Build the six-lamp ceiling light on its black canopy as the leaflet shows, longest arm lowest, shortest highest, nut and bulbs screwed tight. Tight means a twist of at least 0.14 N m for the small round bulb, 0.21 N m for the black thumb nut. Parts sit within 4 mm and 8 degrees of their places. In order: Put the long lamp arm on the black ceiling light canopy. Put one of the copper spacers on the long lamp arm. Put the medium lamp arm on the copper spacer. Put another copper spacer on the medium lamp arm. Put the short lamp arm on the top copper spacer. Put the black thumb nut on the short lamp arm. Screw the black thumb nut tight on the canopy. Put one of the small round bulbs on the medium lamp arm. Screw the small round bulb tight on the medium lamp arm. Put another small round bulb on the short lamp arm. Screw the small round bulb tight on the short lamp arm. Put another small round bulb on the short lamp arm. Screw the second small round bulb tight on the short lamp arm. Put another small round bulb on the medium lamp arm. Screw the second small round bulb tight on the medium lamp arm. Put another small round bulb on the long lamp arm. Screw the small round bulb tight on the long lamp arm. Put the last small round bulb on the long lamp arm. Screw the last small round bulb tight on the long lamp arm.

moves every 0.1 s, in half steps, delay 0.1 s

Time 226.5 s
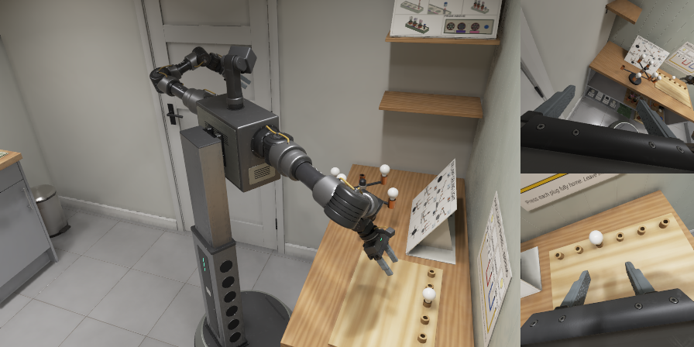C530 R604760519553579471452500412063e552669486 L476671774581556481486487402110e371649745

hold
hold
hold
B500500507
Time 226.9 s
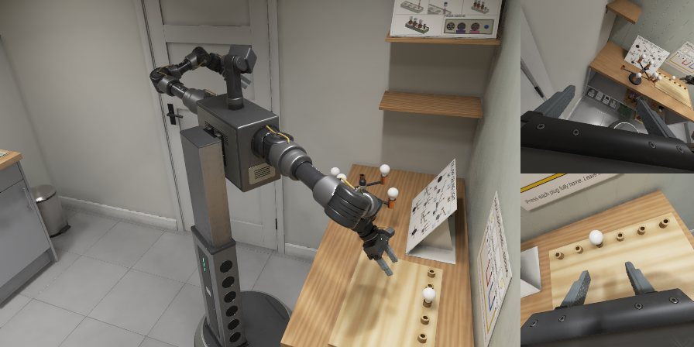C530 R603760519553579471452500412063e553669486 L476671774581556481486487402110e371649745

B500500522
R502500502 L498500502 B500500540
B500500554
R500498502 B500500558
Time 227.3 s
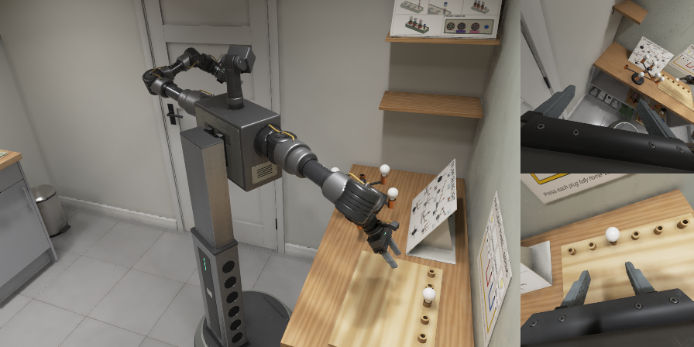C530 R611760531556579475459500409063e560669492 L462671775582556488495487401110e363649739

R500498502 L496500499 B500500555
B500500544
L502500498 B500500527
R501502496 L504500499
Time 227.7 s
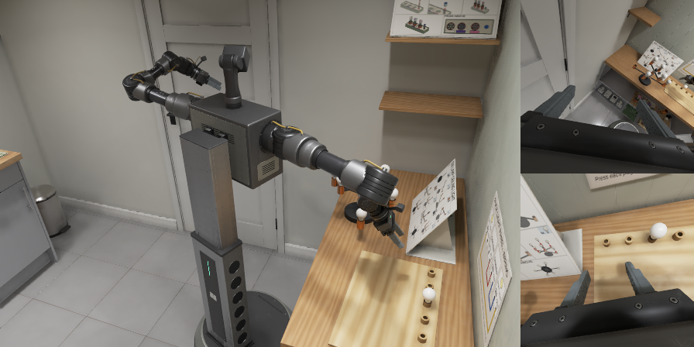C530 R622760556559579484473500404063e580669511 L437671774583555501510487401110e344649722

R501502496 L506500499
hold
hold
R498498500
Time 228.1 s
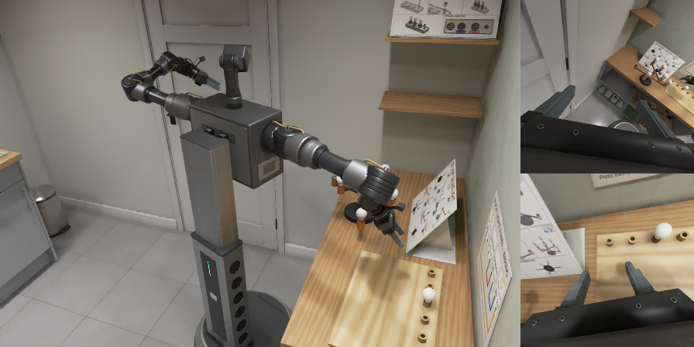C530 R623760556559579484474500403063e581669512 L438671774583556501510487401110e343649720

hold
hold
hold
R505504487501500504500
